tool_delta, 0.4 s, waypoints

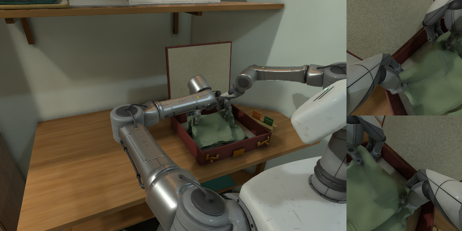R 265 576 957, 5 99 -16, -54 16 83, 3, tips 18 45 132, 20 64 136, 6 64 135, -12 59 131. L 117 575 894, 8 99 -15, 21 -16 -96, 4, tips 17 -42 134, 21 -63 136, 7 -61 135, -11 -60 130. Base. Camera 659, 1 52 86, 100 -1 0

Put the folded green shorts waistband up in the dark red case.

R495524512500500500497t504533482i502475489m500487494r501496498 L495476513500500500496t505462479i500524489m499512494r500503499
